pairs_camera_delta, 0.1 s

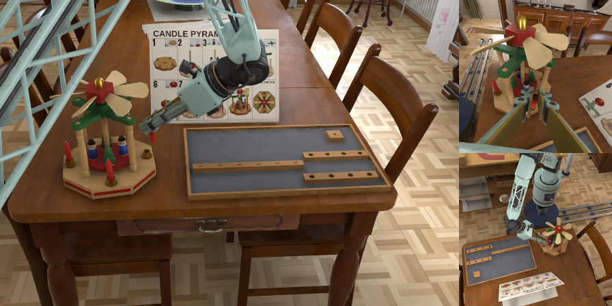R -212 -77 1229, -76 40 52, 26 -54 80, 11. Base. Camera 1544, 4 -82 -57

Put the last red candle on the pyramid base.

position x=-19 y=+14 z=+12 rotation rx=+0.0 ry=-0.1 rz=+0.2 grip=-11 | base forward=+0 left=+0 turn_left=+0.0
